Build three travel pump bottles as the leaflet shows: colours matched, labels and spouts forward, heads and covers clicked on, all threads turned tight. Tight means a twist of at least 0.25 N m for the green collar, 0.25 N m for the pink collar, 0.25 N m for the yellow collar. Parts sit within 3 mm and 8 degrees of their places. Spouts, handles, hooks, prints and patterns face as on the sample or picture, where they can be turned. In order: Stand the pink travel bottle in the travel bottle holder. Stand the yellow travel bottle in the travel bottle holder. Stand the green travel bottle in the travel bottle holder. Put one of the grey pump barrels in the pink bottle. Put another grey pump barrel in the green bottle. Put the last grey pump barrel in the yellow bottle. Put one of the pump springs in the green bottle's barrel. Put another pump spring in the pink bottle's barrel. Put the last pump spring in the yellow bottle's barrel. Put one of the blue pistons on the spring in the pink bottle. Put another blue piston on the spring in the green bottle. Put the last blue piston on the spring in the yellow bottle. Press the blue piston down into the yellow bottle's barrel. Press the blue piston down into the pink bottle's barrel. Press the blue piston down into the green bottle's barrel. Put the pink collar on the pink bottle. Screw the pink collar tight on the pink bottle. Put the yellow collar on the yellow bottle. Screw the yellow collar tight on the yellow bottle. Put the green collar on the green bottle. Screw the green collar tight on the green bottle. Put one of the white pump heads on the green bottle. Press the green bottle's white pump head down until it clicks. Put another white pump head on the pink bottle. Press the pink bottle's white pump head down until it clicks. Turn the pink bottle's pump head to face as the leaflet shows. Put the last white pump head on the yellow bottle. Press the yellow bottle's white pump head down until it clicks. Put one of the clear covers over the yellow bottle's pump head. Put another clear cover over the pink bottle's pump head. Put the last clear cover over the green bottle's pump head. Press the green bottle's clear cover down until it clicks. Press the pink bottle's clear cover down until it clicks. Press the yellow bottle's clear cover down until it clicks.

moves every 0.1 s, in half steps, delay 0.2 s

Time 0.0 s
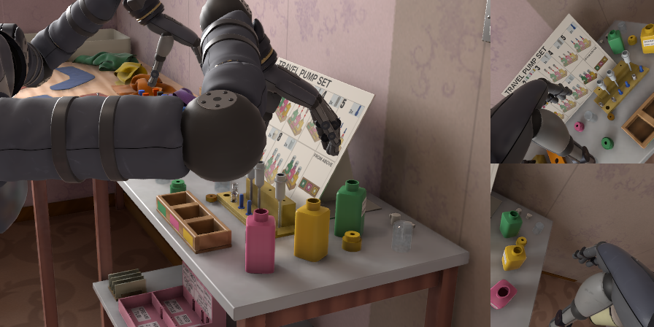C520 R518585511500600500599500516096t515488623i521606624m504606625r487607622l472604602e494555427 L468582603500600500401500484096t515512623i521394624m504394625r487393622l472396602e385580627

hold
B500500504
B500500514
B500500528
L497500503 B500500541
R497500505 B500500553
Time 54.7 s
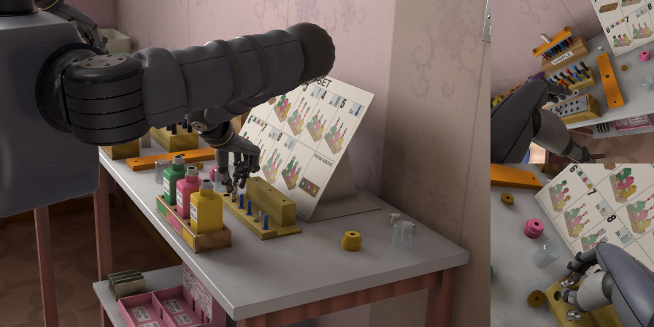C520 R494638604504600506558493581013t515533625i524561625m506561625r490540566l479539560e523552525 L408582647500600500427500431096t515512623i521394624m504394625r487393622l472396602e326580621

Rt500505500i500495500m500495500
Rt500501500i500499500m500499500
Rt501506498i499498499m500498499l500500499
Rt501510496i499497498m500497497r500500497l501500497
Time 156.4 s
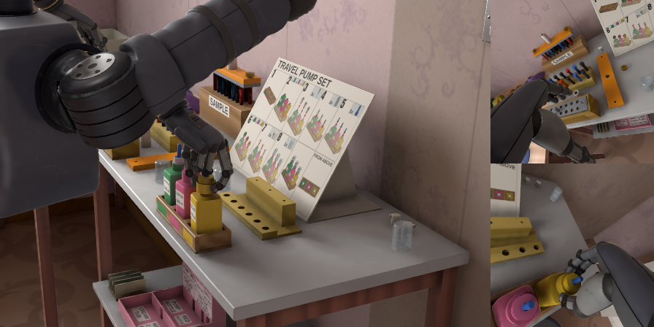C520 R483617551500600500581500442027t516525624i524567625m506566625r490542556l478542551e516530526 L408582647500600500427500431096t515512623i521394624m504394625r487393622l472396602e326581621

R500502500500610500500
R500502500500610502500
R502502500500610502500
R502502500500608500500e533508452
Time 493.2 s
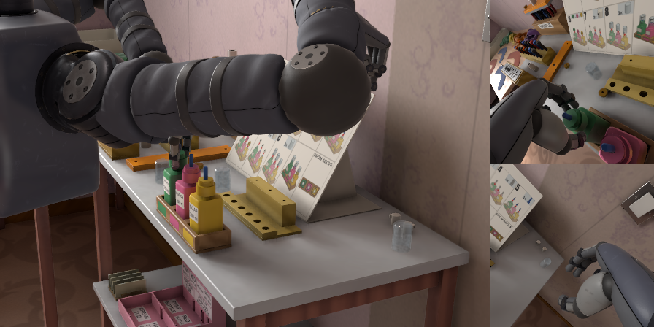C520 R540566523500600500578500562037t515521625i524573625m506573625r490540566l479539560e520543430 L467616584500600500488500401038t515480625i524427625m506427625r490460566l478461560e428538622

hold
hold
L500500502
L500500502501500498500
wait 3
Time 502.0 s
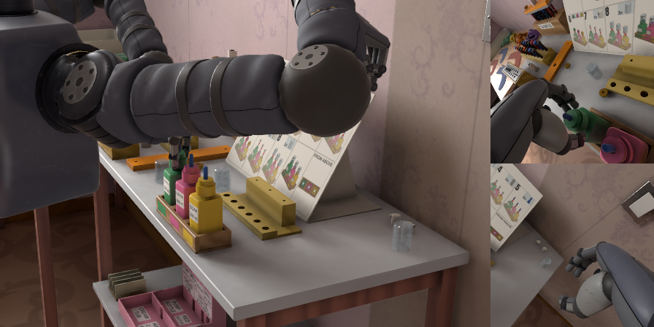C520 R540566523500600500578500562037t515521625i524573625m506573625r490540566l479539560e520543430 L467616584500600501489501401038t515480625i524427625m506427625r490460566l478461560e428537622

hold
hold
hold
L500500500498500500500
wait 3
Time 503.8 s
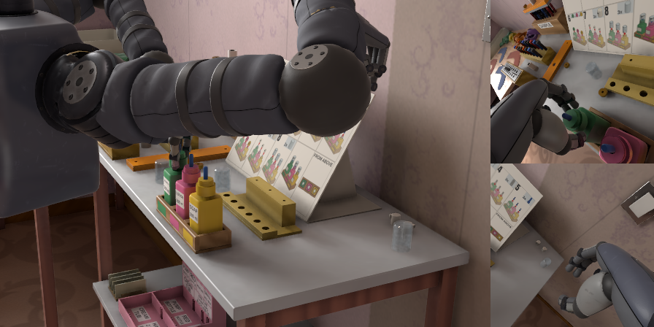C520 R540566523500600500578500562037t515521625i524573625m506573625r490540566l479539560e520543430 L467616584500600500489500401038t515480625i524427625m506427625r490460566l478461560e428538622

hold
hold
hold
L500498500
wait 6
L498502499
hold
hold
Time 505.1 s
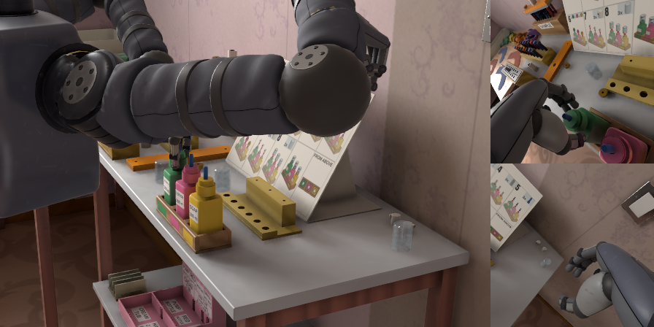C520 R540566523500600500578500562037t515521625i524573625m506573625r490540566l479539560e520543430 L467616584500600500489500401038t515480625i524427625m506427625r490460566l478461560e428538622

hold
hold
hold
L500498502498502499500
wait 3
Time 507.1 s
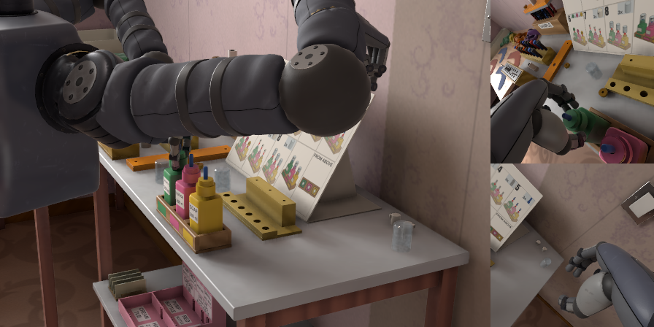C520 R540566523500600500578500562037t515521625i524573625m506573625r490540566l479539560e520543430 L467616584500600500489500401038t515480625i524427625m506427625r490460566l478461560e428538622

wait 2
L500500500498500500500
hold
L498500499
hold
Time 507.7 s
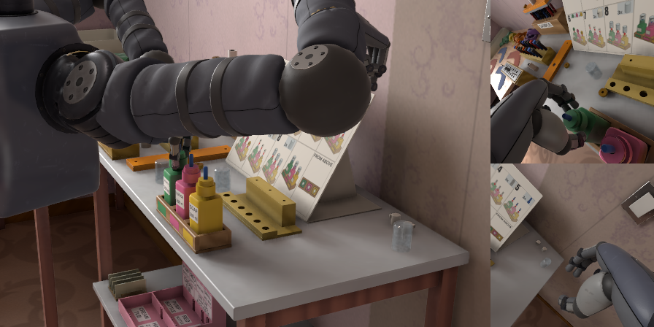C520 R540566523500600500578500562037t515521625i524573625m506573625r490540566l479539560e520543430 L467616584500600500489500401038t515480625i524427625m506427625r490460566l478461560e428538622

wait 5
L500500502
hold
hold
hold
hold
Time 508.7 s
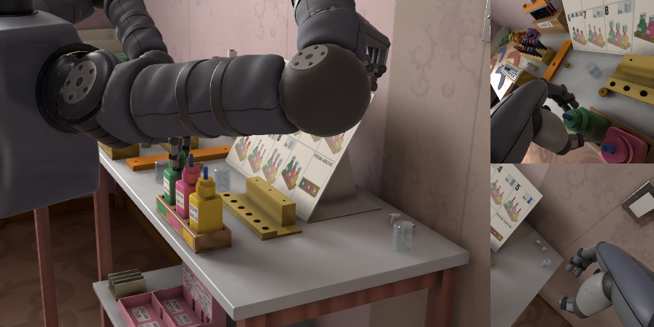C520 R540566523500600500578500562037t515521625i524573625m506573625r490540566l479539560e520543430 L467616584500600499489499401038t515480625i524427625m506427625r490460566l478461560e427538622

hold
L500500500502500500500
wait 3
L500500498
hold
hold
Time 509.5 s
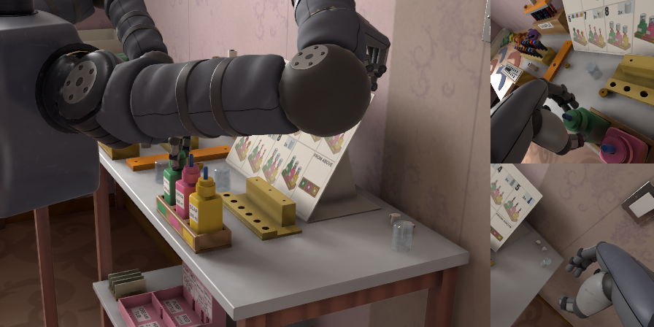C520 R540566523500600500578500562037t515521625i524573625m506573625r490540566l479539560e520543430 L467616584500600500489500401038t515480625i524427625m506427625r490460566l478461560e428538622

hold
L500498500500500498500
hold
hold
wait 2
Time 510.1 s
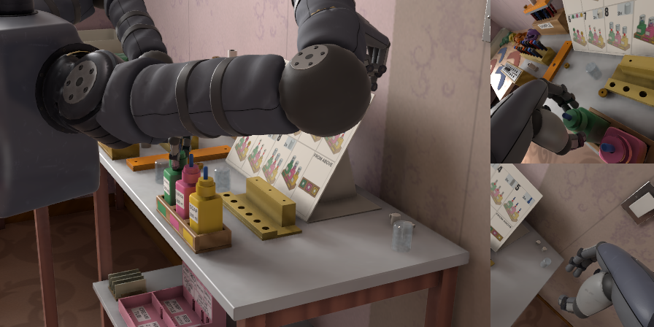C520 R540566523500600500578500562037t515521625i524573625m506573625r490540566l479539560e520543430 L467616584501600500489500401038t515480625i524427625m506427625r490460566l478461560e428538622

hold
hold
L500502502
L499502502500500502500
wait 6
L502498500498500499500
hold
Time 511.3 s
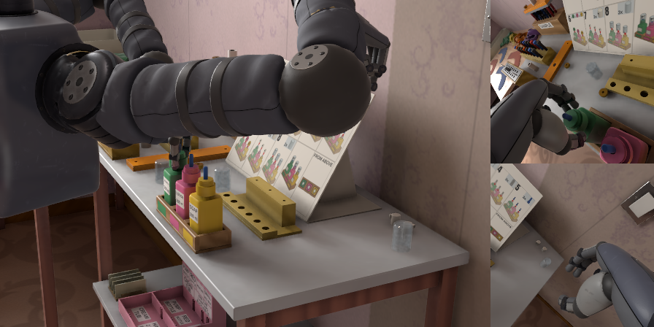C520 R540566523500600500578500562037t515521625i524573625m506573625r490540566l479539560e520543430 L467616584500600500489500401038t515480625i524427625m506427625r490460566l478461560e428538622

L500500500500500500500
hold
hold
hold
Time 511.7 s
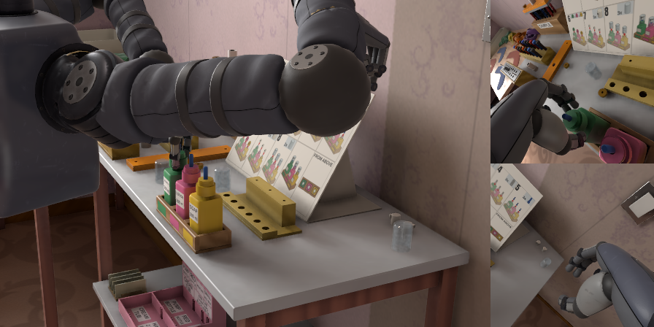C520 R540566523500600500578500562037t515521625i524573625m506573625r490540566l479539560e520543430 L467616584500600500489500401038t515480625i524427625m506427625r490460566l478461560e427538622

hold
L498500499
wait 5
L500500500500500502500
hold
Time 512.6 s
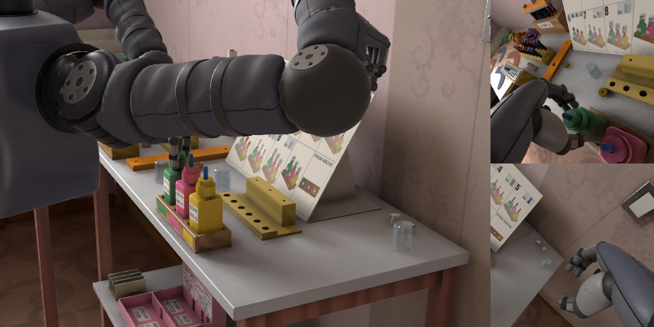C520 R540566523500600500578500562037t515521625i524573625m506573625r490540566l479539560e520543430 L467616584500600500489500401038t515480625i524427625m506427625r490460566l478461560e428538622

hold
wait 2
L499500502
hold
hold
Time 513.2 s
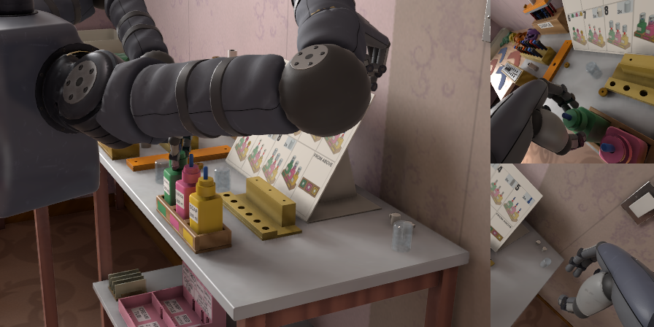C520 R540566523500600500578500562037t515521625i524573625m506573625r490540566l479539560e520543430 L467616584499600500489500401038t515480625i524427625m506427625r490460566l478461560e428538622

hold
hold
hold
L500498500501500498500
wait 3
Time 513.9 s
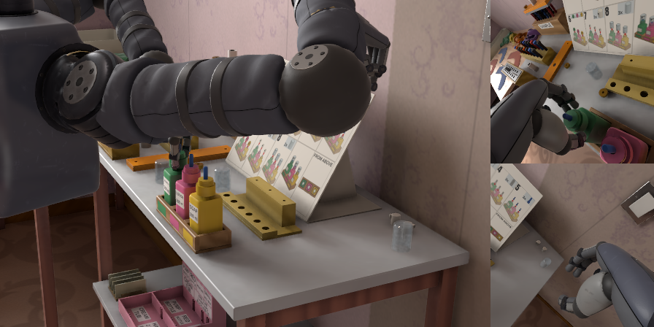C520 R540566523500600500578500562037t515521625i524573625m506573625r490540566l479539560e520543430 L467616584500600500488501401038t515480625i524427625m506427625r490460566l478461560e428538622

hold
hold
hold
L500502498498500500500
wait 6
L500498502
hold
hold
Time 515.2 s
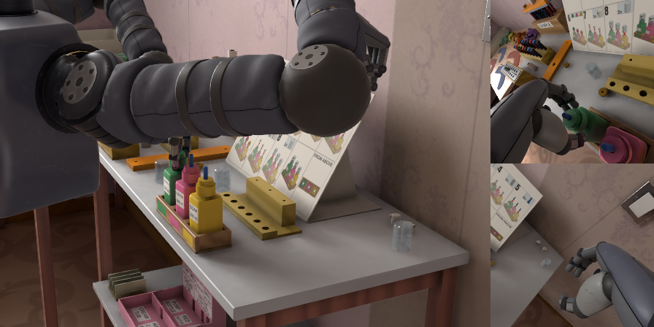C520 R540566523500600500578500562037t515521625i524573625m506573625r490540566l479539560e520543430 L467616584500600500489500401038t515480625i524427625m506427625r490460566l478461560e428538622

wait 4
L500502498500500502500
hold
hold
hold
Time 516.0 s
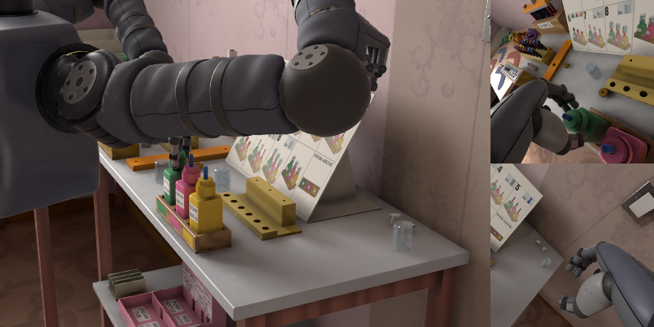C520 R540566523500600500578500562037t515521625i524573625m506573625r490540566l479539560e520543430 L467616584500600500489500401038t515480625i524427625m506427625r490460566l478461560e428538622

hold
hold
L498498500501500498500
L499498502
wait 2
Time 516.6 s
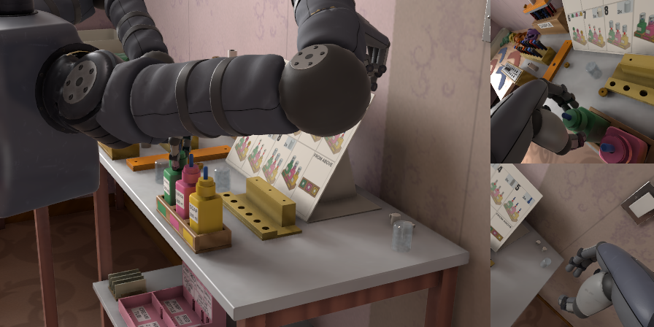C520 R540566523500600500578500562037t515521625i524573625m506573625r490540566l479539560e520543430 L467616584500600500489500401038t515480625i524427625m506427625r490460566l478461560e428538622

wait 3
L500500498498500500500
hold
L500500500
hold
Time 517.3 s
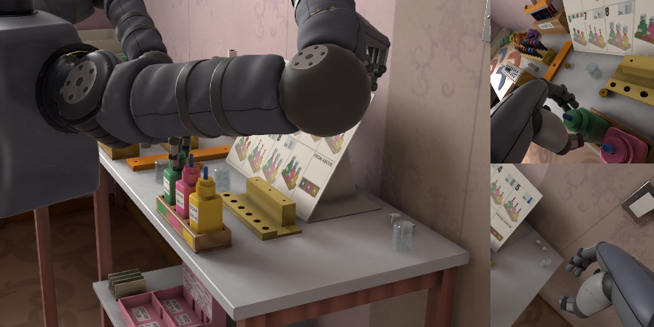C520 R540566523500600500578500562037t515521625i524573625m506573625r490540566l479539560e520543430 L467616584500600500489500401038t515480625i524427625m506427625r490460566l478461560e428538622

hold
hold
hold
L500500500
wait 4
L500500500500500502500
hold
hold
hold
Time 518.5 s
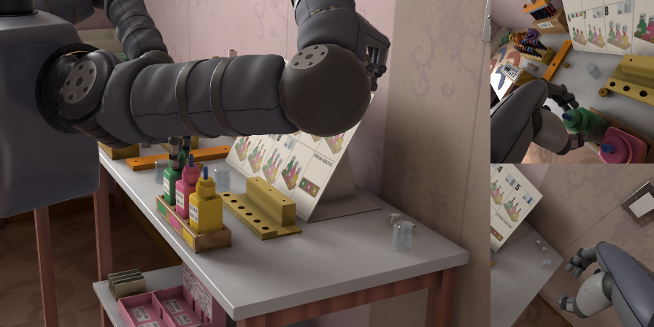C520 R540566523500600500578500562037t515521625i524573625m506573625r490540566l479539560e520543430 L467616584500600500489500401038t515480625i524427625m506427625r490460566l478461560e428538622

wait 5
L500500500500500498500
hold
L498500500501500498500
hold
hold
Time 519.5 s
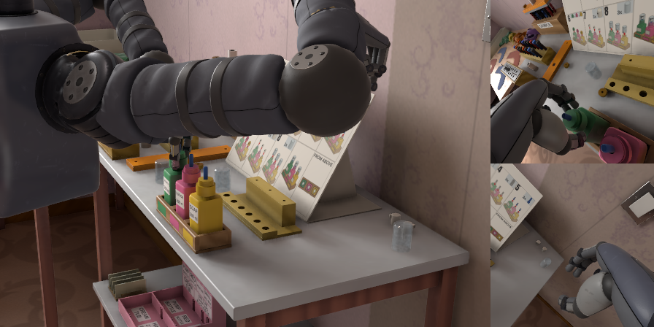C520 R540566523500600500578500562037t515521625i524573625m506573625r490540566l479539560e520543430 L467616584500600500489500401038t515480625i524427625m506427625r490460566l478461560e428538622

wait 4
L500498500499500502500
hold
hold
hold
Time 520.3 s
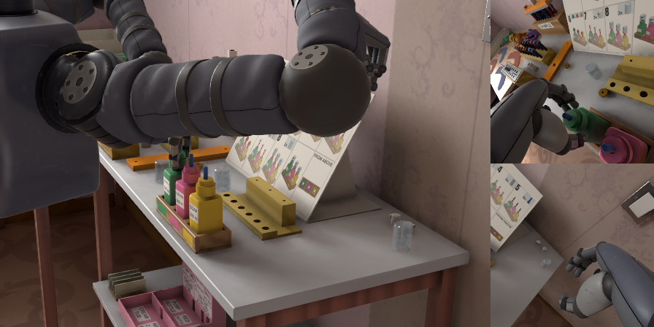C520 R540566523500600500578500562037t515521625i524573625m506573625r490540566l479539560e520543430 L467616584500600500489500401038t515480625i524427625m506427625r490460566l478461560e428538622

hold
hold
hold
L500502500
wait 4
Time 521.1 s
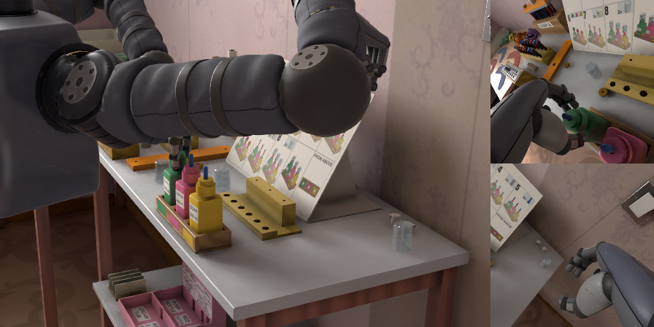C520 R540566523500600500578500562037t515521625i524573625m506573625r490540566l479539560e520543430 L467616584500600500489500401038t515480625i524427625m506427625r490460566l478461560e428538622

hold
hold
L498498500
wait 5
L500502500
L500502500501500498500
hold
hold
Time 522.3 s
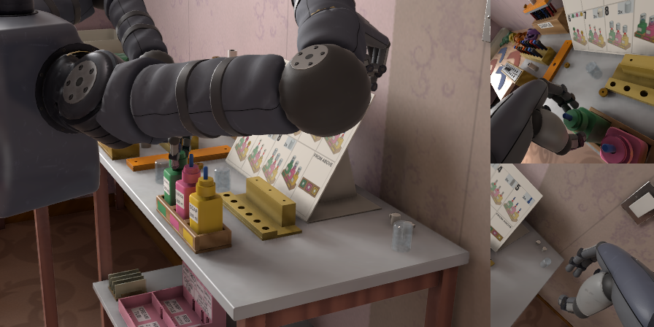C520 R540566523500600500578500562037t515521625i524573625m506573625r490540566l479539560e520543430 L467616584500600500489500401038t515480625i524427625m506427625r490460566l478461560e427538622

hold
hold
L500498500499500502500
hold
hold
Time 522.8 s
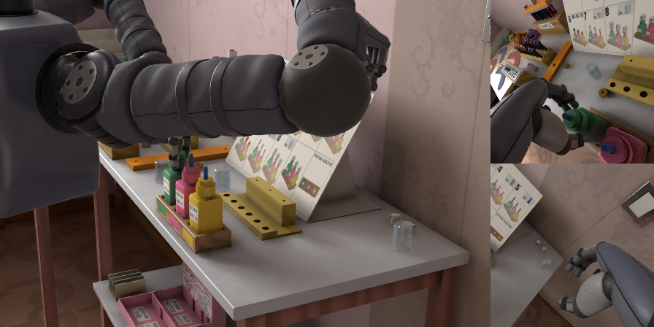C520 R540566523500600500578500562037t515521625i524573625m506573625r490540566l479539560e520543430 L467616584501600500488500401038t515480625i524427625m506427625r490460566l478461560e428538622

hold
hold
L500500500
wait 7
L500500500500500498500
hold
hold
hold
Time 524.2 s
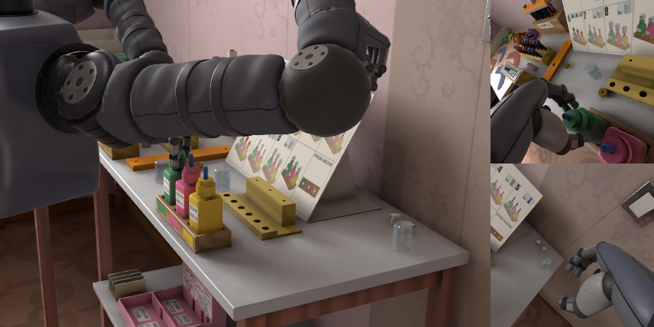C520 R540566523500600500578500562037t515521625i524573625m506573625r490540566l479539560e520543430 L467616584500600500488500401038t515480625i524427625m506427625r490460566l478461560e427538622

hold
hold
L498500500500500502500
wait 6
L500500498
L500500498501500498500
L500500500
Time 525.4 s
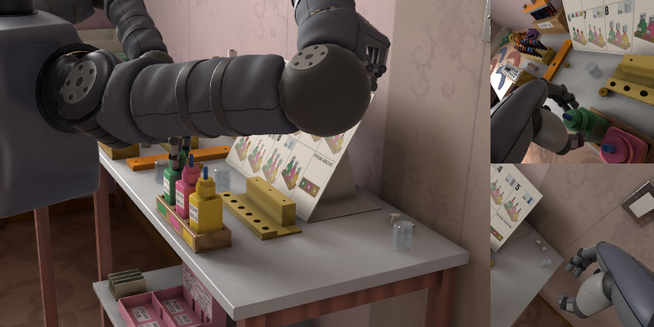C520 R540566523500600500578500562037t515521625i524573625m506573625r490540566l479539560e520543430 L467616584500600500488500401038t515480625i524427625m506427625r490460566l478461560e427538622

L500500500500500500500
hold
hold
hold
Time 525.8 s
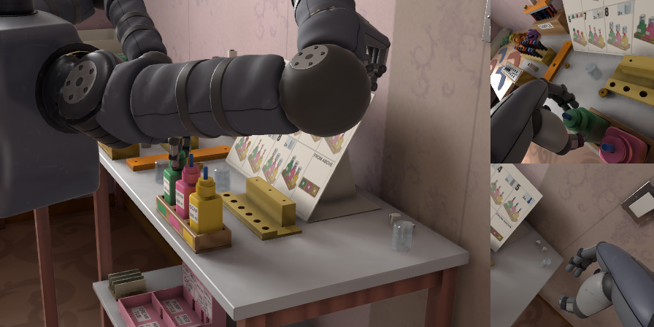C520 R540566523500600500578500562037t515521625i524573625m506573625r490540566l479539560e520543430 L467616584500600500488500401038t515480625i524427625m506427625r490460566l478461560e428538622

hold
L500500502
L500500502498500500500
hold
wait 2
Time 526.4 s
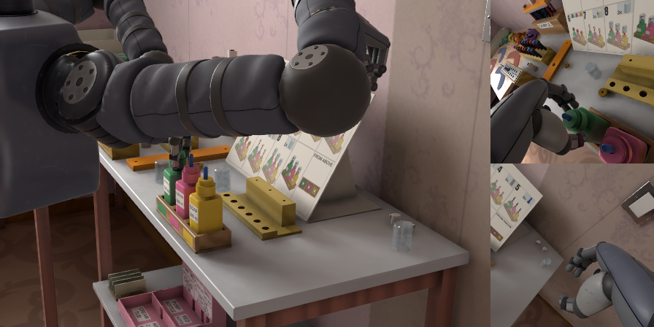C520 R540566523500600500578500562037t515521625i524573625m506573625r490540566l479539560e520543430 L467616584500600499488499401038t515480625i524427625m506427625r490460566l478461560e427538622

hold
hold
L498498500500500502500
hold
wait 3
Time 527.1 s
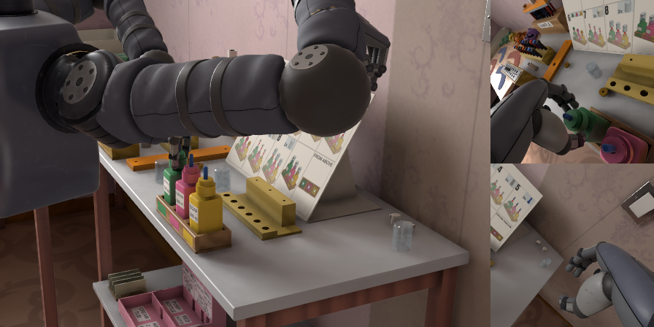C520 R540566523500600500578500562037t515521625i524573625m506573625r490540566l479539560e520543430 L467616584499600500488499401038t515480625i524427625m506427625r490460566l478461560e427538623

hold
L500502500501500498500
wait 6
L500498500
hold
hold
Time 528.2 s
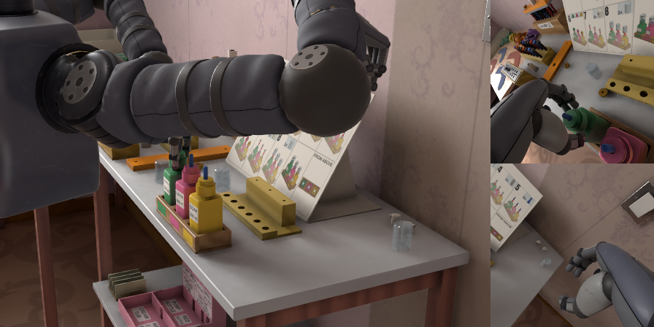C520 R540566523500600500578500562037t515521625i524573625m506573625r490540566l479539560e520543430 L467616584500600500488500401038t515480625i524427625m506427625r490460566l478461560e428538622

hold
hold
hold
hold
L500500498
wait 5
L500502502
hold
hold
hold
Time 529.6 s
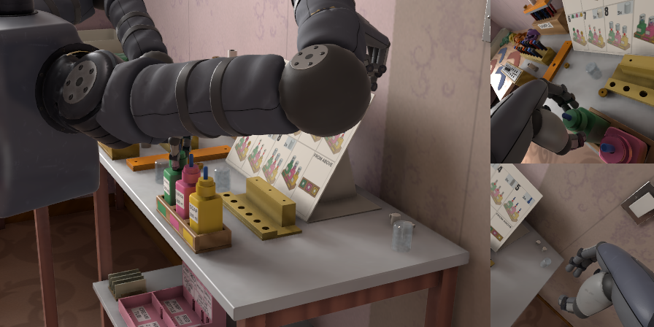C520 R540566523500600500578500562037t515521625i524573625m506573625r490540566l479539560e520543430 L467616584500600500488500401038t515480625i524427625m506427625r490460566l478461560e428538622

hold
hold
L498498500
L498498500499500502500
Le500492498
L500500500500500500500
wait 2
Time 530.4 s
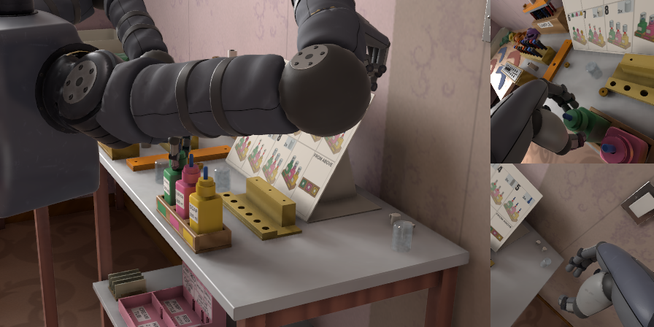C520 R540566523500600500578500562037t515521625i524573625m506573625r490540566l479539560e520543430 L467616584499600500489499401038t515480625i524427625m506427625r490460566l478461560e427538622

hold
hold
hold
L500500498
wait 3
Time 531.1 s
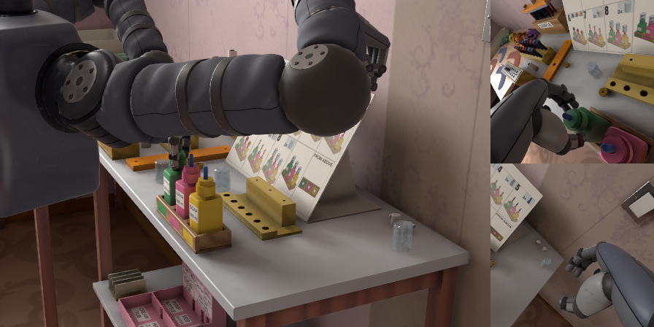C520 R540566523500600500578500562037t515521625i524573625m506573625r490540566l479539560e520543430 L467616584500600500488500401038t515480625i524427625m506427625r490460566l478461560e428537622

hold
hold
L500500500501500498500
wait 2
L500498502
hold
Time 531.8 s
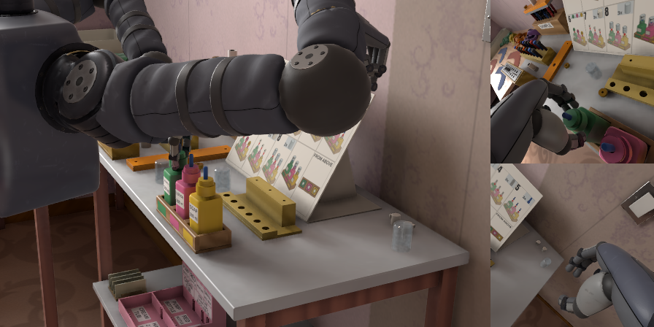C520 R540566523500600500578500562037t515521625i524573625m506573625r490540566l479539560e520543430 L467616584501600501488501401038t515480625i524427625m506427625r490460566l478461560e428537622

hold
L500500500498500500500
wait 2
L500500500
hold
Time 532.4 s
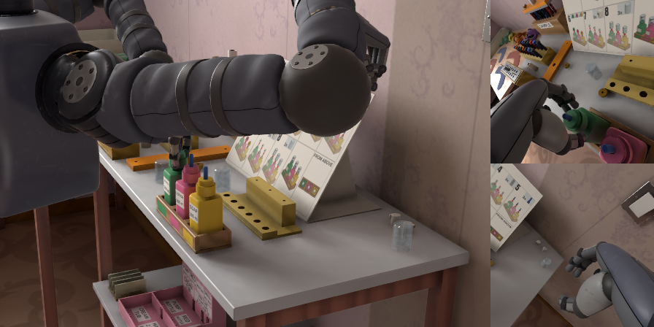C520 R540566523500600500578500562037t515521625i524573625m506573625r490540566l479539560e520543430 L467616584500600500488500401038t515480625i524427625m506427625r490460566l478461560e427537622

hold
hold
hold
hold
hold
L498502499500500502500
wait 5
L500498500502500500500
L500498502
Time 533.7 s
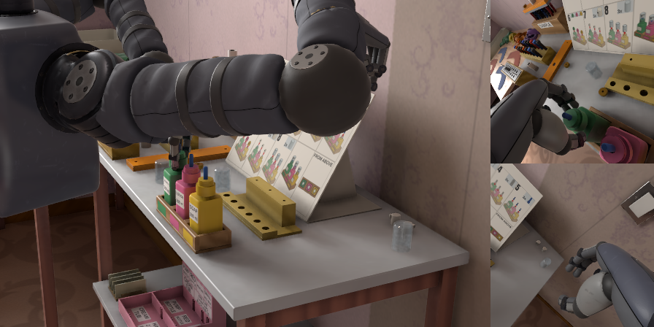C520 R540566523500600500578500562037t515521625i524573625m506573625r490540566l479539560e520543430 L467616584499600500488500401038t515480625i524427625m506427625r490460566l478461560e428537622

hold
hold
L500500500
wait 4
L500500500498500499500
